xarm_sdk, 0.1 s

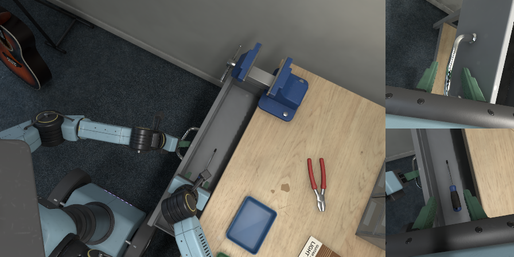R 358 -353 928, 47 -1 -88, -1 -100 1, 51. L 471 -230 780, 39 -47 -79, -1 -86 51, 44. Camera 270 -385 1951, 22 12 -97, 48 -88 0
right.set_servo_cartesian([358.4, -352.8, 928.1, 179.3, -27.9, -0.2])
right.set_gripper_position(391)
left.set_servo_cartesian([470.9, -230.4, 779.6, 147.1, -20.0, 11.8])
left.set_gripper_position(338)

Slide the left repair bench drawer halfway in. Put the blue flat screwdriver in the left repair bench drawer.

right.set_servo_cartesian([361.4, -352.4, 944.1, 179.6, -28.4, -0.3])
left.set_servo_cartesian([456.5, -212.1, 807.6, 147.2, -19.9, 11.8])
